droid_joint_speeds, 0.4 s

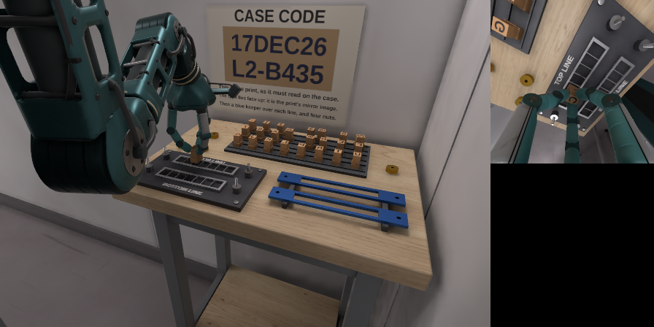R joints -40 -5 121 -12 -79 -163, 339 189 63, -1 -1 -100, -93 -36 1, 15, tips 0 -14 152, 14 8 152, -14 8 152. Torso joints 770. Base. Camera 0 -308 354, 61 62 -50, 70 -71 -1

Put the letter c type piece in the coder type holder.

[0.00, -0.02, -0.09, -0.01, 0.10, 0.02, 1.00, 0.000, 0.000, 0.000, 0.000, 0.000, 0.000, 0.000, 0.000, 0.000, 0.000, 0.000, 0.000, 0.000]
